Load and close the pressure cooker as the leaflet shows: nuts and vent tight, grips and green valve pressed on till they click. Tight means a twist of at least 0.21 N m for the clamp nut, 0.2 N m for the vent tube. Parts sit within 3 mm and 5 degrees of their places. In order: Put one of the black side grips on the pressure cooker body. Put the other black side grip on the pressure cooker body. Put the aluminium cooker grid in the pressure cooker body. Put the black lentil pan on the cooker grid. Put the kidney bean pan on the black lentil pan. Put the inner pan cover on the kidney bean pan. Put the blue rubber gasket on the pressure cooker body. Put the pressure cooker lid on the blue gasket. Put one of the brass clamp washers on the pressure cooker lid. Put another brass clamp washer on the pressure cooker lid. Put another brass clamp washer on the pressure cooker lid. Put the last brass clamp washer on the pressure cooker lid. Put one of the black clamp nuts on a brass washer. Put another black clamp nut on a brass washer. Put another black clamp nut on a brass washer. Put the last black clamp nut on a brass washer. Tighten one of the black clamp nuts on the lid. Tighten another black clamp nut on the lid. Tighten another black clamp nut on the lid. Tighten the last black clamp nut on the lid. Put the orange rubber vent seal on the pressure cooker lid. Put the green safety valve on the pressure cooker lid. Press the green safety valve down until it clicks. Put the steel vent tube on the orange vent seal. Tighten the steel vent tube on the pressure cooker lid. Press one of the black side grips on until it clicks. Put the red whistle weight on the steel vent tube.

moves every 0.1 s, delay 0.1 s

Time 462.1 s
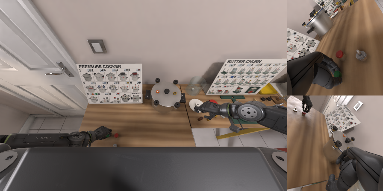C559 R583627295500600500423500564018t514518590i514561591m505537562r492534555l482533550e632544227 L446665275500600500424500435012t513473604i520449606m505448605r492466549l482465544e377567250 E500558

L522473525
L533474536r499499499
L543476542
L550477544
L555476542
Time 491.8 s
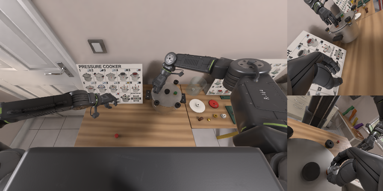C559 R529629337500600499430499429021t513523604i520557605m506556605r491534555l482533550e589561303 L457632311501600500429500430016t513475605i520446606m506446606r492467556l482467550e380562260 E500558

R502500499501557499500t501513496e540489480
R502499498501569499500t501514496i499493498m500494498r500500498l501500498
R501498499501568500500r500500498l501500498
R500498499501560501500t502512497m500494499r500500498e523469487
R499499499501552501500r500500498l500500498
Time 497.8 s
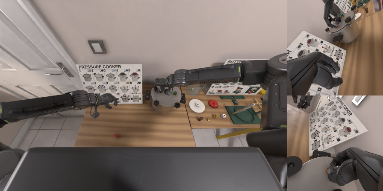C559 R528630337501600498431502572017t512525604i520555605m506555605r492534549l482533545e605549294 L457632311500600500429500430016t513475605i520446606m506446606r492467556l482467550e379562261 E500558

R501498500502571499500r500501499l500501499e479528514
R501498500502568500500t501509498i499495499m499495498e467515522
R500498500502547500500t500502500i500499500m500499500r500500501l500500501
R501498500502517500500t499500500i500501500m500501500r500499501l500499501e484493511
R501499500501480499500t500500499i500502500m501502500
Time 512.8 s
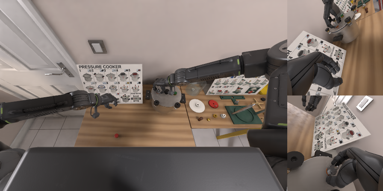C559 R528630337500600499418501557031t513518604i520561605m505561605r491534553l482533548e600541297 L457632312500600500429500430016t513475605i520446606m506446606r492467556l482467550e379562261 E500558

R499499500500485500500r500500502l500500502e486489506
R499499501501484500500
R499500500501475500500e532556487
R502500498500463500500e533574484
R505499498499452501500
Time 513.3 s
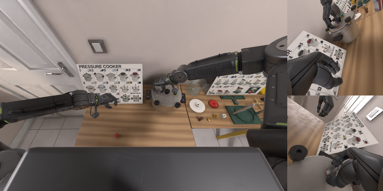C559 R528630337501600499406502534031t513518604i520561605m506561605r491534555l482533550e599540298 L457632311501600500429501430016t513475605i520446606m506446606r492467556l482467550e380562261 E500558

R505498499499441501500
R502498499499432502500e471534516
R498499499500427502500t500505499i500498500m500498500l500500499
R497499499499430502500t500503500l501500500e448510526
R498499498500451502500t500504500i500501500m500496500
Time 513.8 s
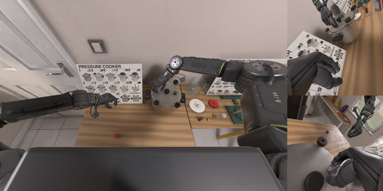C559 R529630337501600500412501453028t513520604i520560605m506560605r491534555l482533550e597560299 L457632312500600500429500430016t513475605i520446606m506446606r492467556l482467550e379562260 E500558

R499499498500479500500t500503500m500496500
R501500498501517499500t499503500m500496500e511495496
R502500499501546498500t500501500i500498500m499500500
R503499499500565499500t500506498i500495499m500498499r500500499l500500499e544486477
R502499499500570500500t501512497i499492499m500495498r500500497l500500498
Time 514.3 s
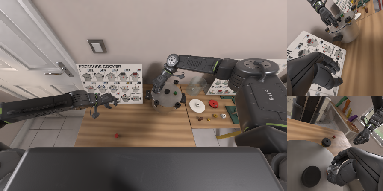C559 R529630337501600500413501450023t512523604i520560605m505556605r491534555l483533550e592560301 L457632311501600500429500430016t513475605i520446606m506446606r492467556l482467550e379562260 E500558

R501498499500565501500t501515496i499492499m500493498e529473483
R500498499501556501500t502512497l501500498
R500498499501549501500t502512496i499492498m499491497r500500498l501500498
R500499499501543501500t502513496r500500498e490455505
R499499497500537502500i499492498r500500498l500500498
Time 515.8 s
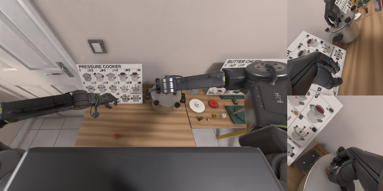C559 R528630337499600499503501600018t510524604i520555605m504553605r492535548l482534544e599559298 L457632312500600500429500430016t513475605i520446606m506446606r492467556l482467550e379562261 E500558

R501499500500457499500t501500500i500504500m500503500
R502500499499437500500t502499500i500504500m500503500e525472485
R502499498499431500500t501498500i500504500m500503500
R502498499500444501500i500501500m500503500
R501497501501461502500t501497500r500500501l500500501
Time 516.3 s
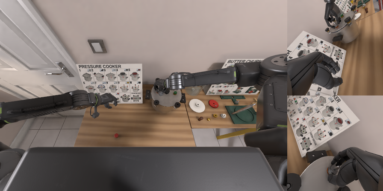C559 R528630337502600498445503583026t510521604i520561605m504558605r492535549l482533544e603551295 L457632312500600500429500430016t513475605i520446606m506446606r492467556l482467550e379562261 E500558

R501497501501475502500r500500502l500500503
R501499500500482501500t502498500m501501500l501499503
R501499499500484501500r500500502l501500504e481474510
R500499499500484500500i500501500m501501500
R501499498499484500500r500500502l500500502e472467512
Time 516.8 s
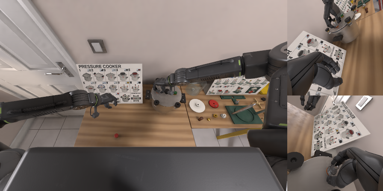C559 R528630337500600499419501559029t512518604i520560605m505560605r492535551l482532548e601542296 L457632312500600500429500430016t513475605i520446606m506446606r492467556l482467550e379562260 E500558

R500499499500485500500e477477509
R499499500501485500500r500500502l500500501
R499499501501480500500e524541491
R501500499500469500500r500500502e534569485 Le501501501
R504499498499457500500l500500501
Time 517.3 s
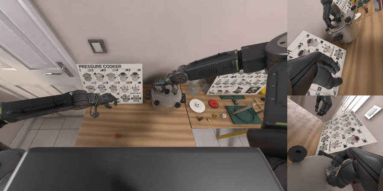C559 R528630337501600500408501539030t512518604i520561605m506560605r492535554l482532549e597537298 L457632311501600500429501430016t513475605i520446606m506446606r492467556l482467550e380562260 E500558

R505499498499446501500
R503499499500436502500r500499501
R499499499500429502500t501502500i499499500m500499500
R498499499499426502500t501507499i499496499m500497499r500500499l500501499e450519526
R498499498499440502500t500504500i500495500m500496500r499500500l500501500e453507524
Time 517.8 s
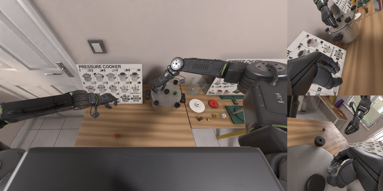C559 R529630338501600500408501462029t513519604i520561605m506560605r492534556l482532550e598560298 L457632312500600500429500430016t513475605i520446606m506446606r492467556l482467550e379562260 E500558

Rt500503501m500496501
R500499498500499500500t500501501i500502501m500496501r500500501
R502499499501532499500t500500501i500499500m499500500e523494490
R503499499501557498500t500507498i499495499m500497498r500500499l501500499
R503499499501569499500t501514496i499491498m500494497r500500497l501500498e543482477
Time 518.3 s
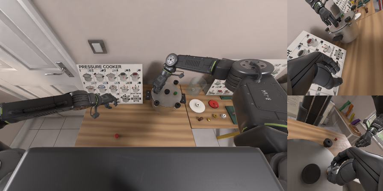C559 R529630337501600500418500443022t513523605i520558605m505556605r492534556l482533550e591561302 L457632311501600500429500430016t513475605i520446606m506446606r492467556l482467550e380562260 E500558

R502499499500569500500t502515495i499491498m500492497
R501499499501561501500r500500498l500500498
R500499499501553502500i499490497m499491497r500500498l500500498e508462495 Le501500502
R500498500501546501500r500500498
R500498498501540502500t501513496r500500498l501500498e490461505
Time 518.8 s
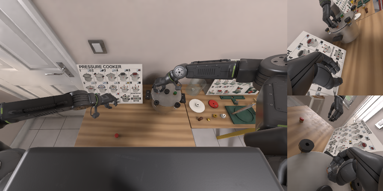C559 R529631338502600499403502525017t513526604i521556605m505554604r492534552l482533547e603552296 L457632312501600500429500430016t513475605i520446606m506446606r492467556l482467550e379562261 E500558

R500498497500535502500i498492498m500494498r500500498
R499498497500533502500e514521491
R500498499500533501500t501514495r500500498l500500498
R501498499501542500500
R501498500501555499500t504515495r500501498
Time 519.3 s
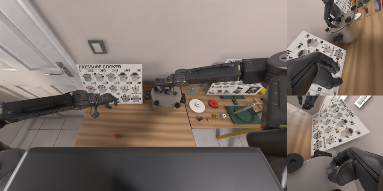C559 R528631337501600498426502567017t511525604i521555605m505554605r492534549l482534545e604548294 L457632311500600500429500430016t513475605i520446606m506446606r492467556l482467550e379562260 E500558

R500498500502566500500e488537506
R500498500502573500500e472525518
R500498500503561500500e469512521
R500498500502539500500
hold
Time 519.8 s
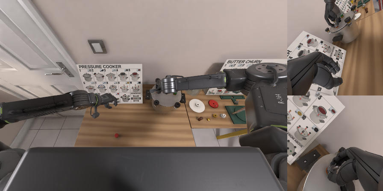C559 R529630337500600499500501600017t512525604i521555605m505554605r492534548l482534544e600560297 L457632312500600500429500430016t513475605i520446606m506446606r492467556l482467550e379562261 E500558

R501498500
R501498500500502499500
hold
hold
hold
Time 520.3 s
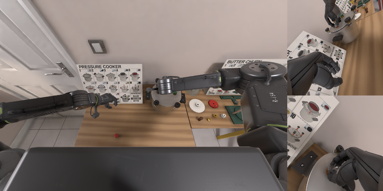C559 R528630337500600500510500599017t512524604i521554605m505553605r492534548l482534544e597561299 L457632312500600500429500430016t513475605i520446606m506446606r492467556l482467550e379562261 E500558

R501500499500500500500t503515496m500496498r500501499l500501499
hold
hold
hold
R501499499500500500500
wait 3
R501499500499498500500t504514496i498494498r499501500l500501500
R501498500499493499500t502506498i499497499m500498499e500491501
R501498501499474499500t500499500i501500500m500501500r500499500l500499500
R501499500499453500500i500501500r501499500l500499500e523478487
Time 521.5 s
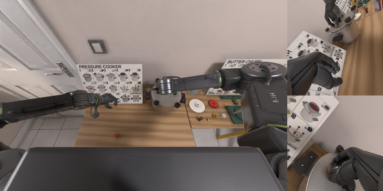C559 R528630337500600500509500600018t513524604i520554605m505553604r491536547l482535543e597560299 L457632312501600500429500430016t513475605i520446606m506446606r492467556l482467550e379562261 E500558

R501499499499436500500t500499500i500502500m500502500
R502499498499431501500t499499500i500503500m500503500e517464489 Le500499501
R502498499500443501500t499497500i500504500m500504500
R502497500501460502500t500496500i500504500m500504500r500499502l501499503
R501497501501474502500m500503501r499499505l500499502
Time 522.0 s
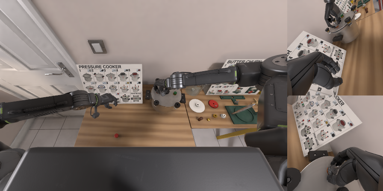C559 R528631337502600498439502579025t512520605i521558605m505557605r492535547l482534543e603550295 L457632312500600500429500430016t513475605i520446606m506446606r492467556l482467550e379562261 E500558

R500498500500481501500l500499505
R500499499500483501500
R500500498500484500500r500500502
R501500497499484500500i499500500r500500502e471467512
R500500499500485500500l501500501e479479509
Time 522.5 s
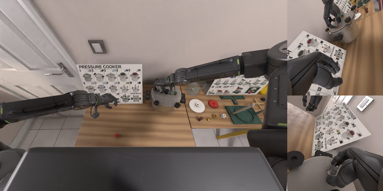C559 R528630337500600499417501556030t512518604i521560605m505560605r491534552l482533548e600540297 L457632312500600500429500430016t513475605i520446606m506446606r492467556l482467550e379562261 E500558

R499499501501485500500r500500502l501500501
R499499501501477500500l500500501e525545490
R501499499500465500500l500500501e532568485 Le501502501
R505499498499455501500
R505498499499444502500
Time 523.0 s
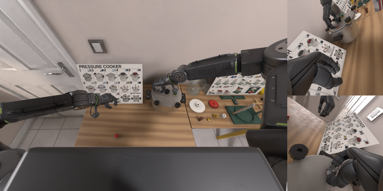C559 R528630338502600499405502532030t512518604i520560605m505560605r492534555l482533550e601544297 L457632312501600500429501430016t513475605i520446606m506446606r492467556l482467550e380562261 E500558

R502499499500435502500t500502500i500499500m500499500
R499499498500429502500t500504499m500498499e461524522
R498499498500427502500t501509498i500496499m500495498r500500498l500500499
R498498498499444501500t501513497i500493499m500493498l501500498e455503523
R499499498499469500500t501511497r500500497
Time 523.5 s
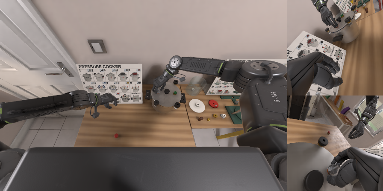C559 R529630337501600500414500449025t513522604i520559605m505558605r492534555l482533550e594560301 L457632311500600500429500430016t513475605i520446606m506446606r492467556l482467550e379562260 E500558

R501499498500506499500t500509498l501500498
R502499498501538499500t500511497i499496499r500500498l501500498e527494487
R502499498501561499500t500513497i499494499m500495499r500500498l500500498
R502499499501571499500m500494498r500500498l500500498e542480477
R501499499501567500500t502513496i499493498m500493498r500500498l500500498
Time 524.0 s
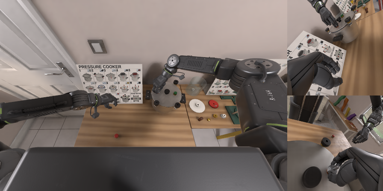C559 R529631337501600500411501453018t512525603i520556605m505556604r492534551l483533546e594559300 L457632311501600500429501430016t513475605i520446606m506446606r492467556l482467550e379562260 E500558

R500499499501559501500m500492497r500500498e518466489 Le500501501
R499500500501551502500i499492498r500501498l500501498
R500499500501544502500t502513496
R500499498500536501500
R500499497499530501500m500496499r500501499l500501499
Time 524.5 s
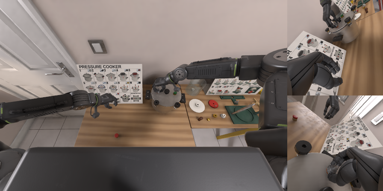C559 R529631338502600500406502533017t513525604i520556605m505553604r492534548l482534544e601545297 L457632312500600500429500430016t513475605i520446606m506446606r492467556l482467550e379562261 E500558

R499499497499527501500
R500499498500528501500
R501499499501529501500t503515495i499495498r499501499
R501499499501540500500e511538492
R500499500501554499500
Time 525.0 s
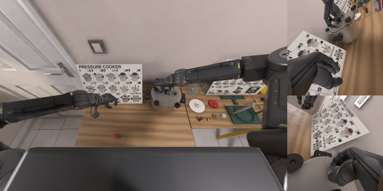C559 R528630337500600498426501567017t512525604i520555605m505555605r492535547l482535543e603547295 L457632311500600500429500430016t513475605i520446606m506446606r492467556l482467550e379562260 E500558

R500499500501567499500e486534509
R500499501502572500500t503512497i498494499e469522520
R500498501502556500500t501505499i499498500m500498500
R500499501502531500500t499500500i500501500m500501500
R501499500501494499500t500500499i501502500m500502500e502492500
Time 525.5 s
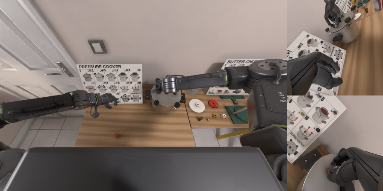C559 R529630337500600499497501600018t513524604i520555605m505554605r491536547l482535543e598558299 L457632312500600500429500430016t513475605i520446606m506446606r492467556l482467550e379562261 E500558

R501500500500462499500t501500499i501503500m500503500
R502500499500439499500t501500499i500503500m500503500e525474485
R502500498499430500500t501500500i500503500m500503500
R502498498500440501500i500501500e511472492
R502497500500456502500t500499500m500502500r500499501l500500501
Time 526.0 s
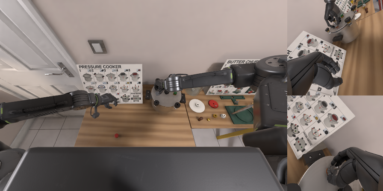C559 R528631337502600498456502590025t512521603i521559605m505558605r491536547l482535543e602552296 L457632312501600500429500430016t513475605i520446606m506446606r492467556l482467550e379562261 E500558

R501497500501471502500t500498500l501498502
R500498500500479501500t500497501i499501501r500499505l500499504
R500499499500482501500m500501501
R500500498499482500500l500500502e476469512
R500499498499482501500r500500502l500500502e470467513
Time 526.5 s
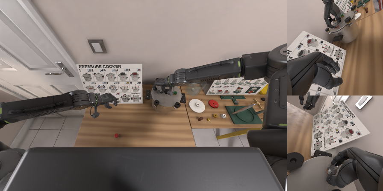C559 R528630337501600499420501560029t512518604i520560606m505560605r491534551l481533546e601542296 L457632312500600500429500430016t513475605i520446606m506446606r492467556l482467550e379562260 E500558

R499499501501483500500
R500499502502481500500r500500502
R500499501501471500500l501500501e532560486
R503499499500460500500r500500502l501500501
R505499498499449501500
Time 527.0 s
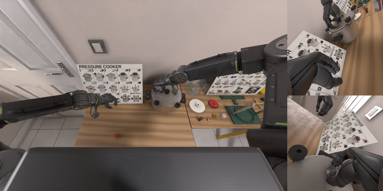C559 R528630338502600500407502537030t512518605i520560606m505561606r491534554l481533548e599542298 L457632311501600500429501430016t513475605i520446606m506446606r492467556l482467550e380562260 E500558

R504498499499439502500l500500501
R500499498499432502500t500501500i500499500m500499500r500499501e468529518
R498499498499427502500
R498499498500434502500t500505500i500498500m500495500e450507526
R499499499500456501500t500505499i500496499m500497499
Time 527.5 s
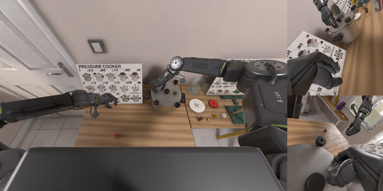C559 R529630337501600499409501458029t512519605i520560606m505560606r491534556l482533550e595560300 L457632312500600500429500430016t513475605i520446606m506446606r492467556l482467550e379562260 E500558

R500499499500487500500t501510498i500494499m500495498r500500498l501500499
R501499499500523499500t501514496i499491498m500493497l501500498
R502499498501550499500t501514496i499491498m500493498r500500497e536491483
R503499498501567499500t502514496l500500498
R502499498501570500500r500500498l500500498e538476479
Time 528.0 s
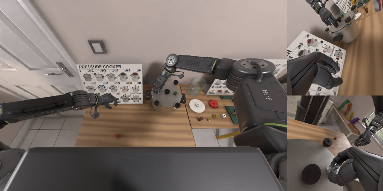C559 R529631337501600499416500445018t512525604i520556605m505555604r491533554l482533548e592560301 L457632311501600500429500430016t513475605i520446606m506446606r492467556l482467550e380562260 E500558

R502499499500564501500i499492498m500494498r500500498
R501499499500555501500r500500498l501501498
R500500499501548501500e493449503
R500499499501540501500t503512496i498491497r500500498l500500498e478444510
R500499497500533502500
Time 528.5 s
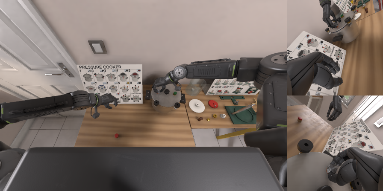C559 R529631338502600499404502527017t512526604i521556605m505554604r492533551l482534545e602548297 L457633312501600500429500430016t513475605i520446606m506446606r492467556l482467550e379562261 E500558

R500498497499529502500e504499497
R500499497500527501500t502514496r500501498l500501499
R501499498501528501500
R501499498501533500500
R501499499501547500500e505537496
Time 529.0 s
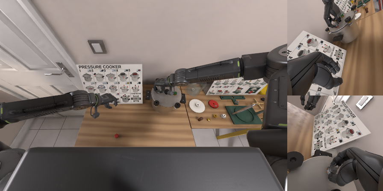C559 R529631337501600499423501564017t511525604i520555605m505554604r492534548l482535543e602545295 L457632311500600500429500430016t513475605i520446606m506446606r492467556l482467550e379562260 E500558

R500499500501561499500
R500499500501571500500t505513496r500501499e477528515
R500498500502566500500e467517521
R500498500502546500500
hold
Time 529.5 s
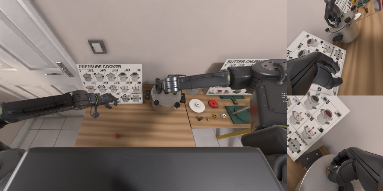C559 R529631337500600498489502599017t513525604i520555605m505553604r492535547l482535543e600557298 L457632312500600500429500430016t513475605i520446606m506446606r492467556l482467550e379562261 E500558

hold
Rt503515495i499493498m500497499r500501500
hold
R500500499500500500500
hold
hold
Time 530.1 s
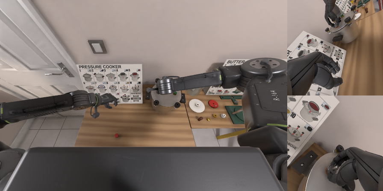C559 R529631337500600500510500600017t512524604i520555605m505553604r492536547l482535543e596558300 L457632312500600500429500430016t513475605i520446606m506446606r492467556l482467550e379562261 E500558

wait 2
R500499500500499500500t502507498i499497499m500499499
R500498500500494500500t500499500i500501500m500501500
R500498501499475499500
R500499500499454499500t500499500i500502500m500502500e524484486
R501500499499436500500t500499500i500503500m500502500e524475485
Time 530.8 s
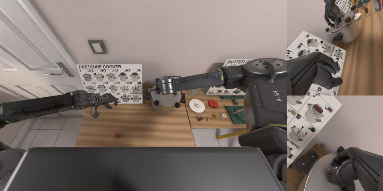C559 R528631337500600499496501600021t512522604i520556605m505554604r492536547l482535543e597558299 L457632312501600500429500430016t513475605i520446606m506446606r492467556l482467550e379562261 E500558

R502500498499431501500t500498500i500504500m500504500
R503498499500443502500i500502500m500503500e508472494
R502497500501460502500t500498500m500502500
R501497501501474502500m500502500r500498502l500499503
R500498500501480501500t500499500i500501500r500498505
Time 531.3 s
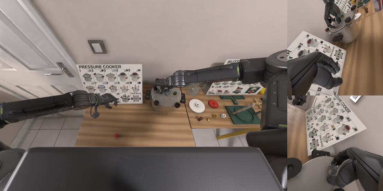C559 R529631337501600499428501570027t512519604i520559605m505558604r492536547l482535543e603548295 L457632312500600500429500430016t513475605i520446606m506446606r492467556l482467550e379562261 E500558

R499499498500482501500m500502501l501498503
R500500497499482500500l501498503e475468512
R500499498499482500500i500501501r500500502
R500499501501483500500t500499500
R500499502502479500500r500500502l500500501
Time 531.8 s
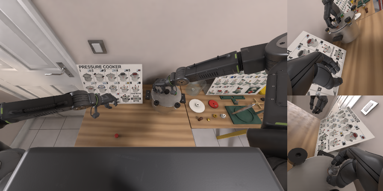C559 R528631337500600498412501548030t512519604i520561605m505561605r492534553l482532548e597537298 L457632312500600500429500430016t513475605i520446606m506446606r492467556l482467550e379562261 E500558

R500499500501469500500e530561486 Le500500501
R503499499500458500500r500500502
R505499498499447501500l500501501
R503499499499438502500
R499499498499431502500t501502500i500497500m500499500e464529520
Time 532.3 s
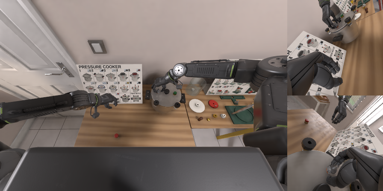C559 R529631338502600500400502501030t512518604i520561606m505561605r492534555l482532549e602553296 L457632312500600500429500430016t513475605i520446606m506446606r492467556l482467550e379562261 E500558

R497499498499426502500t501507499i500495499m500496499r500500499
R498498498499438502500t501512498i499492498m500494498r500500497l500500498e452506525
R499499498500461501500t501515497i499491498m500493498l501500498
R500499499500495500500t501508498i499495499m500496499r500500497l501500498
R501499499501529499500t500511497i499495499m500496499l501500498
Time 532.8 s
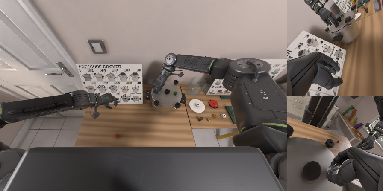C559 R529630337499600499430499429018t514525604i520556605m505555604r492534553l482533548e589561303 L457632311501600500429500430016t513475605i520446606m506446606r492467556l482467550e380562260 E500558

R501499499501554498500r500500498e537490481
R502499499501569499500t500513496i499492498m500494499r500500498l500500498e542481478
R501499499501569500500r500500498l500500498
R501499500501561501500i499491498r500500498
R500499500501553501500m499493498r500501498l500501498e508461495
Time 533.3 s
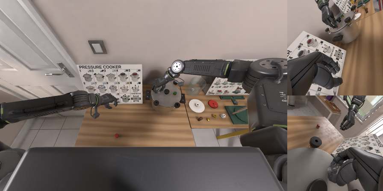C559 R529631338502600500400502495017t513526603i520556605m506555605r492533550l482533545e599557298 L457633312500600500429501430016t513475605i520446606m506446606r492467556l482467550e379562261 E500558

R500500500501546501500
R500499499500539501500e476446511
R500499498500532501500
R500499498499527501500t500514496i499493498m500496498r499501499l500501499e507503496
R501499499500526501500
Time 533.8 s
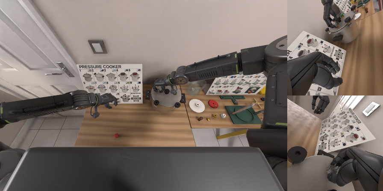C559 R529631337501600499414502550017t513524604i520554605m505554604r492534548l482534543e598539298 L457632312501600500429500430016t513475605i520446606m506446606r492467556l482467550e380562261 E500558

R502499500501527501500
R502499500501534500500t503515495r500501500e514536491 Le500500501
R501499500501548499500t503512497i499495499m500496499
R500499500501562499500i498494498m500495498e491536505
R500499500502571500500t502513496i498492498m500494498e477528515
